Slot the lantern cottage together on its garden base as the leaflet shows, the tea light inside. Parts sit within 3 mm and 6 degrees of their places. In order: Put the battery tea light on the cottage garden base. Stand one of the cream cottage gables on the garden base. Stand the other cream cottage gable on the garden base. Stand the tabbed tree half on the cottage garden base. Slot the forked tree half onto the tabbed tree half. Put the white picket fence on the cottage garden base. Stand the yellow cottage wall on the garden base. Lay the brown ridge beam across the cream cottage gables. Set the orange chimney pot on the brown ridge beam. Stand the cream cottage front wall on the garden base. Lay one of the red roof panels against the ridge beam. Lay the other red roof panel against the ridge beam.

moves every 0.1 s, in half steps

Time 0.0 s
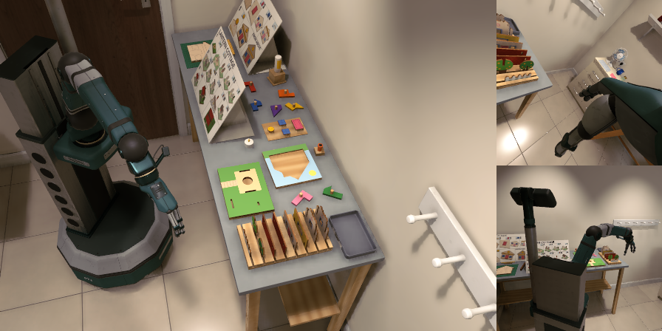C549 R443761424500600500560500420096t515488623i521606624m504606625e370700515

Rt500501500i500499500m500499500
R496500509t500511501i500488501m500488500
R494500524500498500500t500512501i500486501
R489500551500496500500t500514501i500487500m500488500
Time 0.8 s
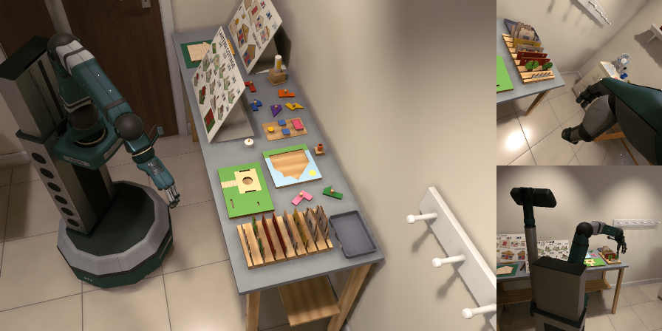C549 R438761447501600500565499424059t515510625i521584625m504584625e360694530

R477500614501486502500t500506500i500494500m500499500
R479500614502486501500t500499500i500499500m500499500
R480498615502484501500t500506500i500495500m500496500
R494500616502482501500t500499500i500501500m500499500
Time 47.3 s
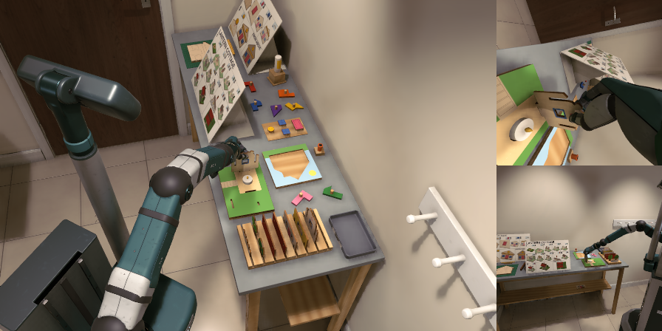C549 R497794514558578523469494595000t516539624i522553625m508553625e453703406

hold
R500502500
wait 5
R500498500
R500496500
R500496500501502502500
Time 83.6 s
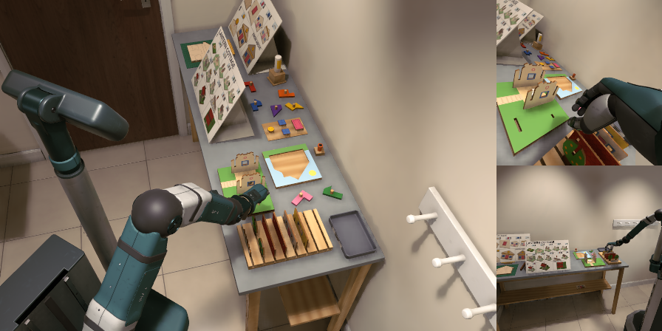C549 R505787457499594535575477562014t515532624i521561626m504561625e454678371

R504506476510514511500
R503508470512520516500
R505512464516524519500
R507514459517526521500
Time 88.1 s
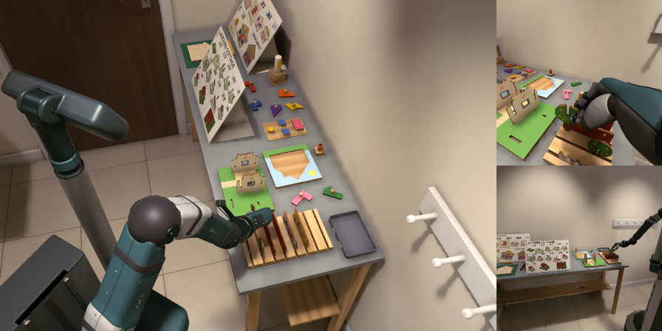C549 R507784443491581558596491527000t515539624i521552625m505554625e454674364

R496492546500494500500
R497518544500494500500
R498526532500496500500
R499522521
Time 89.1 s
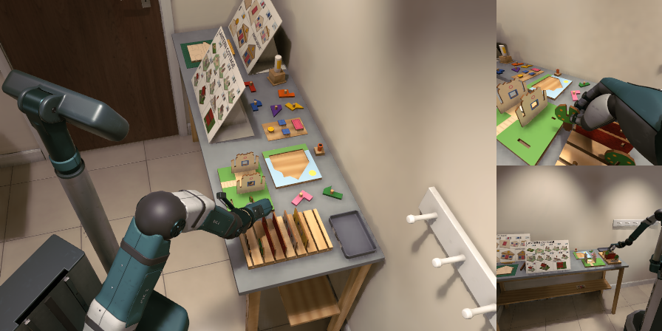C549 R506788452489581558595491531000t515539624i521552625m505554625e455678369

hold
hold
hold
Ri499478488m502490494
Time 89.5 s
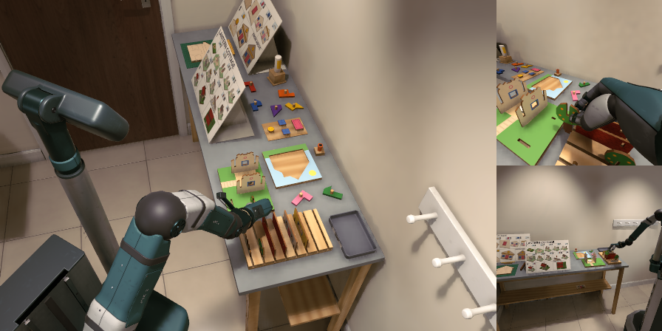C549 R506788452489581558595491531000t516539624i520553625m502552624e455678369

hold
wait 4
B495500496
B483500486
B468501474
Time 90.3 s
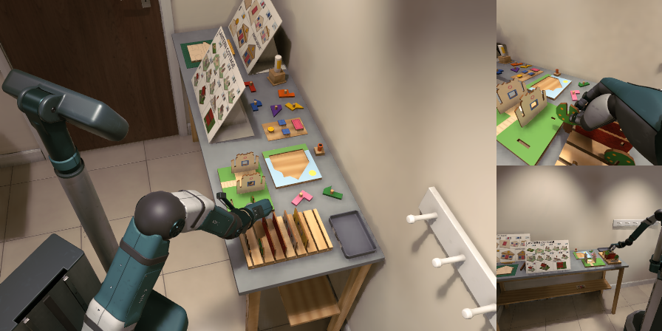C549 R506788452489581558595492529000t516539624i521553625m503552624e454678370

B458501466
R500500500 B459501468
B470501477
hold
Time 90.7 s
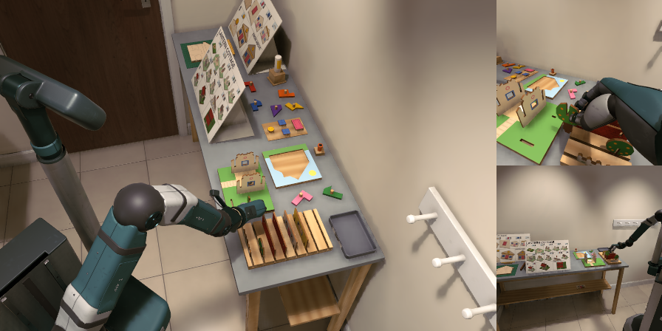C549 R502788452495581558597491521000t516539624i521553625m503552624e444678374

R501500497
hold
hold
R504500514
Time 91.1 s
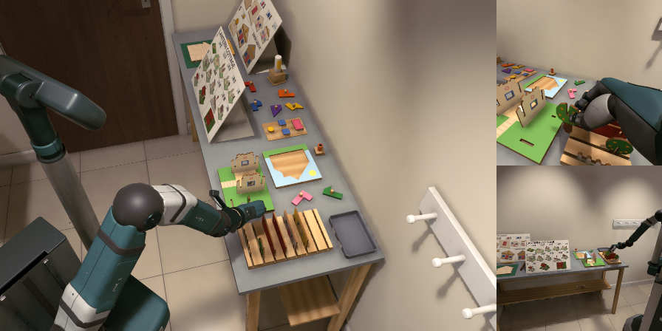C549 R502788452495581559597491521000t516539624i521553625m503552624e443678375

R512500528502498499500
R521500548
R526502564504498500500
R529514574504496500500
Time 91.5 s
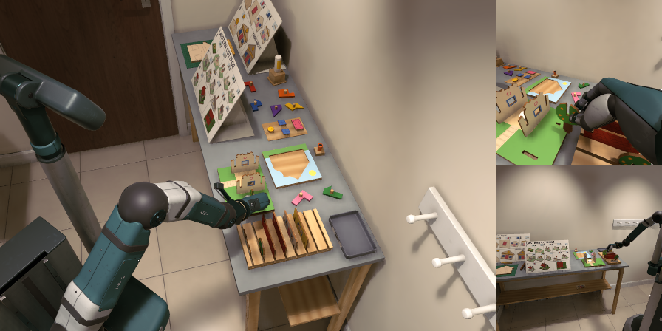C549 R506788461494580560597491522000t516539624i521553625m503552624e446682379

R528528572503496498500
R520538551503498498500
R512542528
R506536510
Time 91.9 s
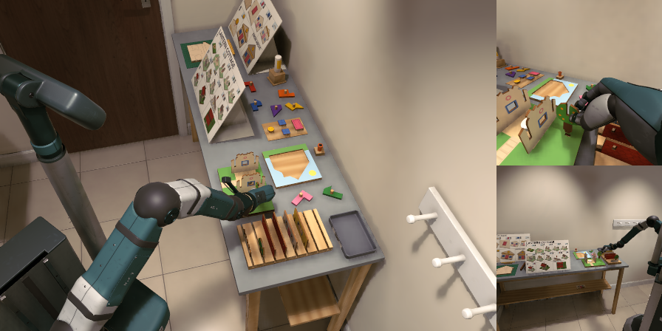C549 R510795472493579561597490524000t516539624i521553625m503552624e450692386

R501526502
hold
hold
hold
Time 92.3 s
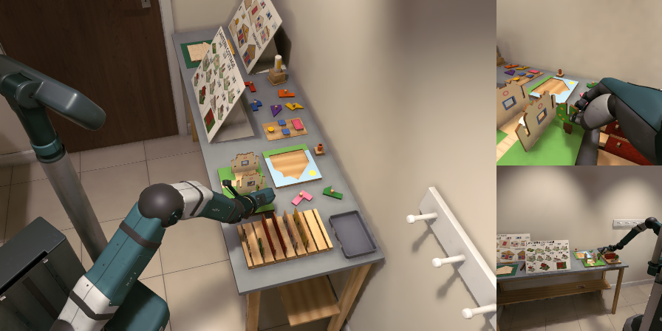C549 R511799473493579561597490524000t516539624i521553625m503552624e451695387

R500500500
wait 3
R502500499
R501502497
R501502497
R500504500
R500504500
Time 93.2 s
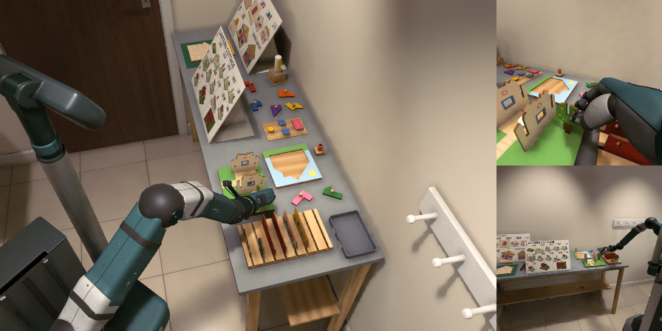C549 R511799472494579561597489524000t516539624i521553625m503552624e451695388

hold
hold
R500500500
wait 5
R499502498
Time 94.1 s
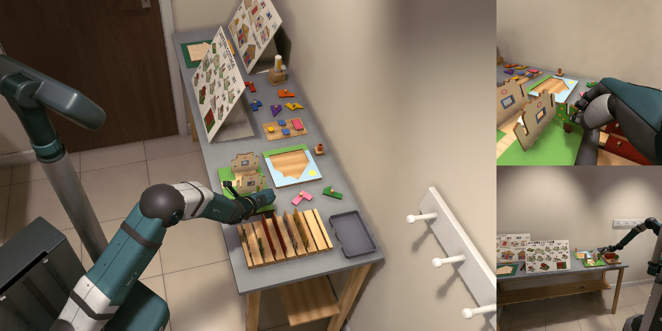C549 R511800472494579561597489524000t516539624i521553625m503552624e451696388

R499506498
R500510500
R500510500
R500508500
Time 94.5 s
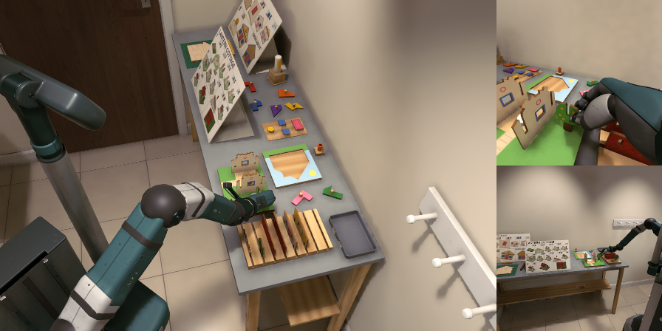C549 R511802472494579561597489524000t516539624i521553625m503552624e452697388

hold
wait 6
Rt503517493i499488495m501495497
Rt499500500i500499500m500499500
Rt500498500i500502500m500502500
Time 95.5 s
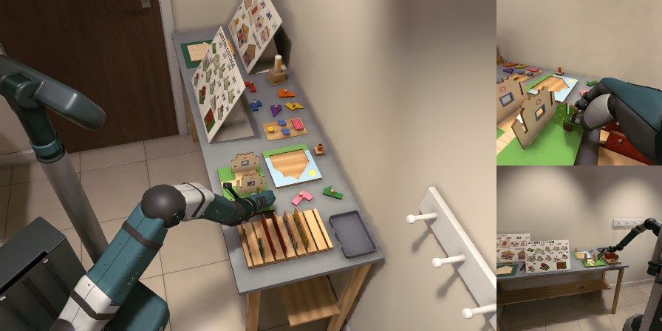C549 R511802472494579561597489524001t516537624i520554626m502553624e452697388

Rt500496500i500504500m500504500
Rt500493500i500508500m500509500
Rt499493500i500508500m501509501
Rt499496500m501506501
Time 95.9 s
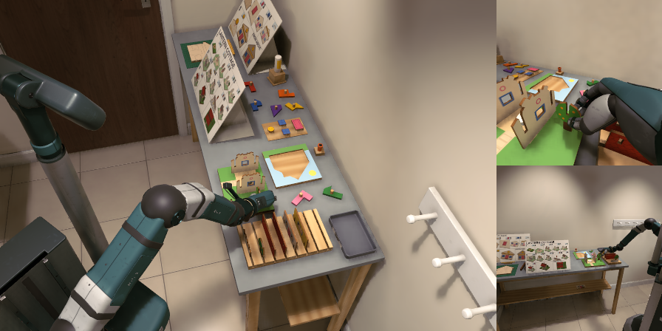C549 R511802472494579561597490524016t515530624i521562625m503562625e452697388

Rt500499500i501502500
Rm501500500
hold
R499490498
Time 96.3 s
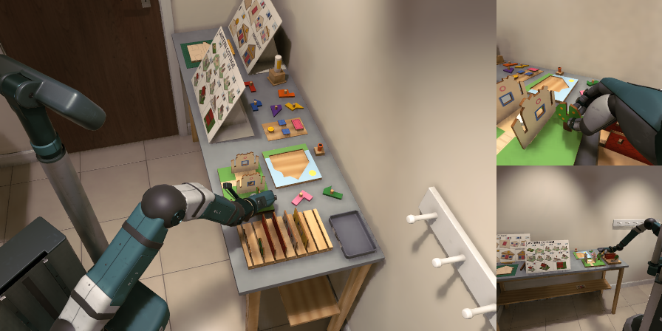C549 R511802472494579561597490524018t515530624i521563625m504563625e452697388

R500474500
R500456500499500498500
R503442501498498497500
R507444503494492490500
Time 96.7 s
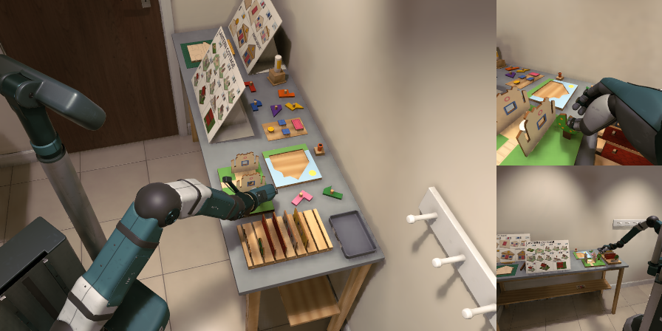C549 R511792472494579561596488525018t516530624i521563625m504563625e450692386

R511462507487486482500
R518482510482482478500
R519494512481480477500
R518498510480480475500
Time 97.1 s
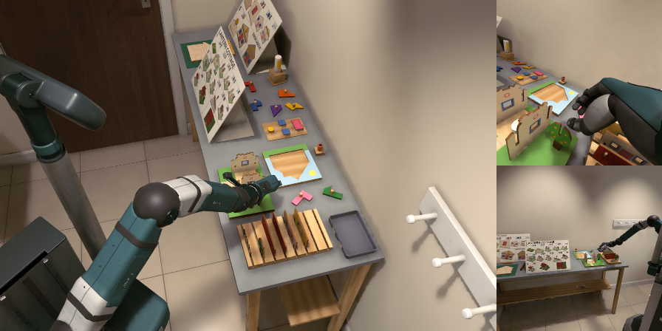C549 R515789474500587549589477540018t516530624i521563625m504563625e449691385

R517498508480478475500
R518498510480480475500
R518498510481480477500
R518498510480480475500
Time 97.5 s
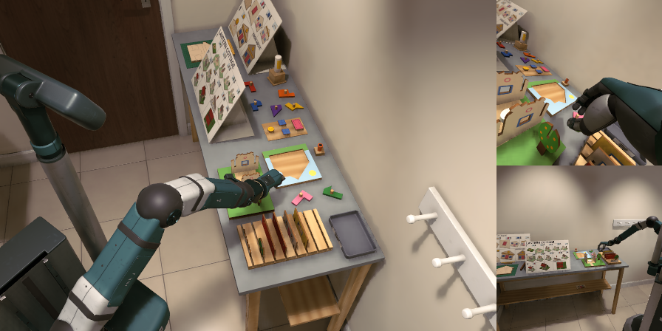C549 R519789476509593537577470556018t516530624i521563625m504563625e451693386

R517498508480478475500
R515498509480478475500
R515500509481480477500
R516500511482480476500
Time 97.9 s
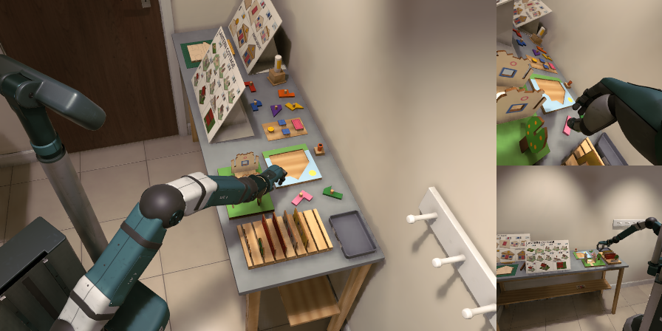C549 R523789477521594525562467572018t516530624i521563625m504563625e452695387

R518498510481480474500
R517498508480478475500
R517500508480480475500
R515500509481480477500
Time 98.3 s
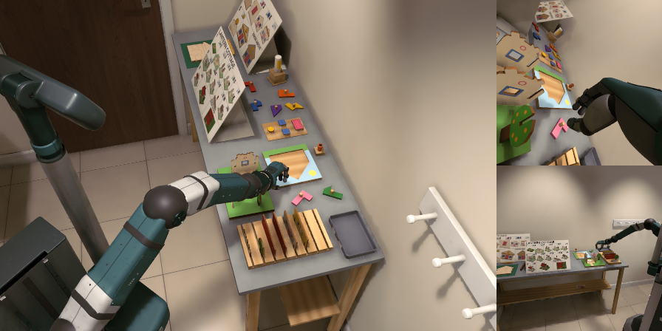C549 R527789479535592516544468584018t516530624i521563625m504563625e453698389

R515500509481480477500
R515500509480480475500
R517500508481478474500
R517500508482480476500
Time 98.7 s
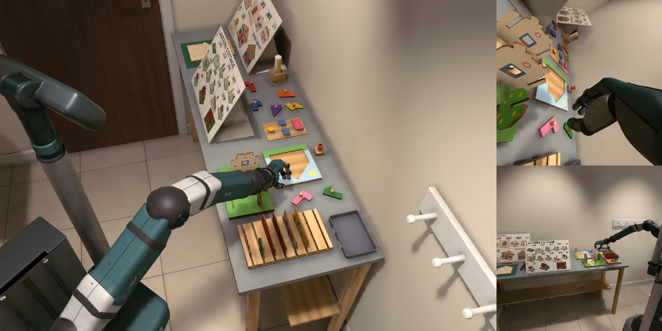C549 R531789480549586510525475594018t516530624i521563625m504563625e454701390

R514502508482482478500
R513502506483482480500
R510500505487486482500
R507500503492490486500
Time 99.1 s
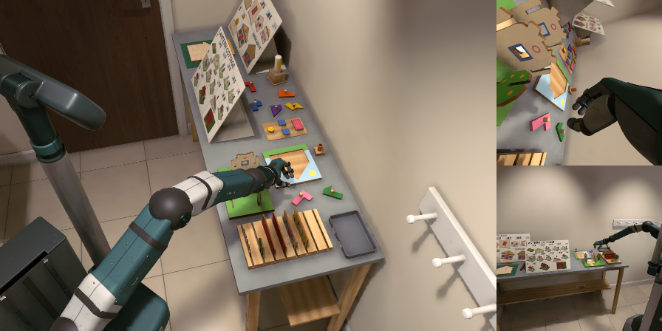C549 R534789482559580507511483598018t516530624i521563625m504563625e454704391

R504500502495494492500
R503500501
hold
R500498500500500500500
R500498500
hold
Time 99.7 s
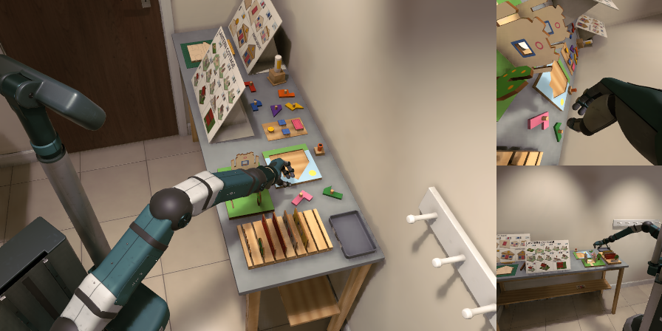C549 R535789482561579507509485598018t516530624i521563625m504563625e455704391

B499500499
B495500495
B489500491
B484500488
